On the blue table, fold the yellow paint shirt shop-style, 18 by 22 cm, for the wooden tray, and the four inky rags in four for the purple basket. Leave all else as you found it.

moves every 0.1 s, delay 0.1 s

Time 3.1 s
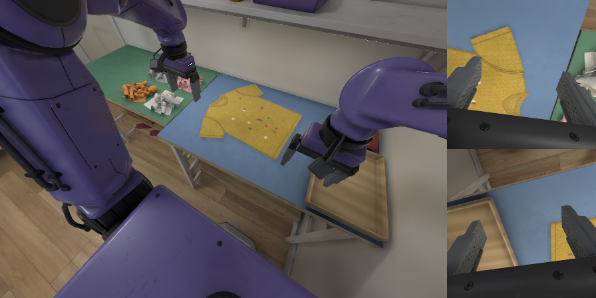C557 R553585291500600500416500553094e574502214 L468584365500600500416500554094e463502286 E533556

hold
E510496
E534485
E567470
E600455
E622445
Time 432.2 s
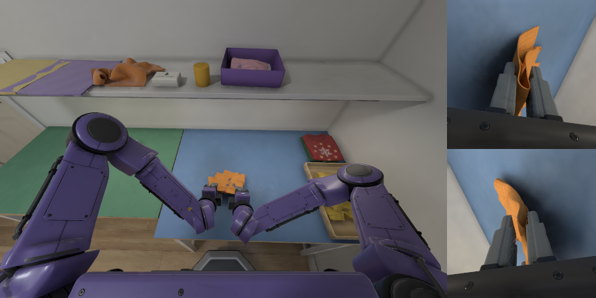C551 R518651317500564577492576436018e596594298 L492654323513564576502423564018e434558305 E500550

R502473474494500500500e506502496 L493473475494500501500
R502474479489501500500 L494474480489500502500
R501477486484501500500 L497477486484500503500e476469485
R501481494481500500500 L499480493481500504500e473471484
R501483499479500500500 L500482498479500504500
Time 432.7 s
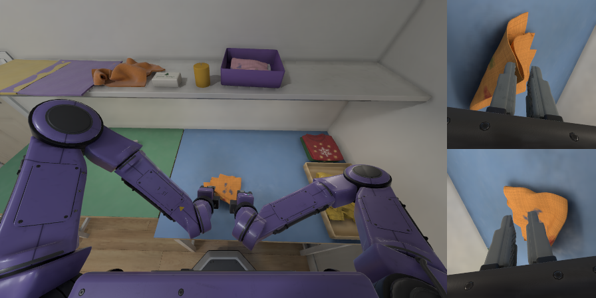C551 R519641309500576566492565425018e599592297 L490644315510575565504434575018e426547301 E500550

R502485506478500500500 L502484504478500504500
R502488511478500500500 L503485509477500503500
R503490518478500500500 L505487515477500503500
R503493523478500501500e508493496 L506490520478500503500
R504495529478500501500e505497497 L507492526479500503500
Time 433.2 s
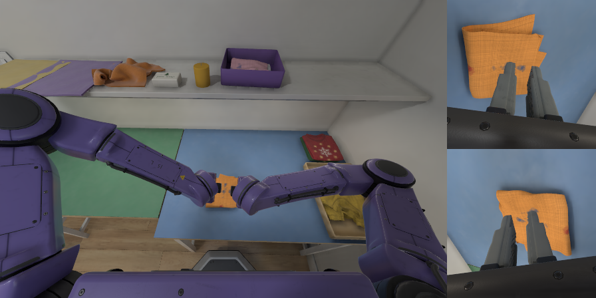C551 R520636315501593537492537407018e604585296 L491639320505593537507463593018e420540296 E500550

R505498533479500501500e501500499 L507495529479501503500
R505501538480500501500e495499503 L507497533479501502500
R505503540481500501500e490500506 L507499535480501502500
R505504540483500500500e489502507 L507501535482500502500
R505505538485500500500e486503508 L506502533485500502500
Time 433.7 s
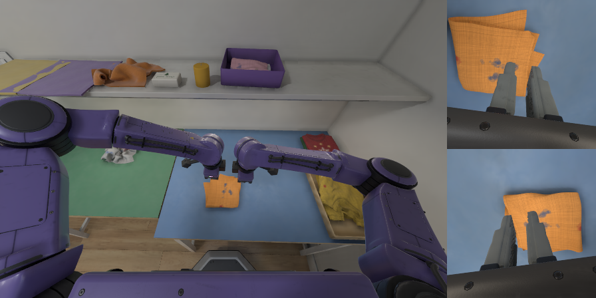C551 R522637329500599513492513401018e602585297 L494638332502599512508487599018e422547300 E500550

R505505532488500500500e485504508 L506502528488500502500
R504504526491500500500 L505501523491500501500
R503503516494500500500 L503501514494500501500
R501501508
hold
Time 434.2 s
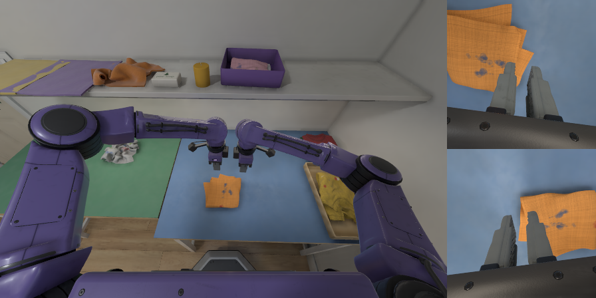C551 R523639338500600499492499400018e597586299 L495638341500600499508501600018e427552303 E500550

hold
R500500500
hold
R501500501500498500526 L499501500500500500522
R503499501500494500500 L498503498
R505499501501489500500 L496507496
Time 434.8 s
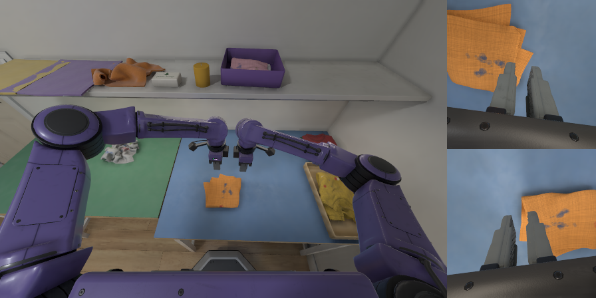C551 R524639339500600499494499400044e597586299 L495639341500600499508501600040e427552303 E500550

R507498501501483501500 L495510493
R509498502501479501500 L494513492501500500500
R509498502500477500500e507505495 L494514491
R510498502500476500500e506507495 L495514491
R510498502500476500500e505509495 L495514492
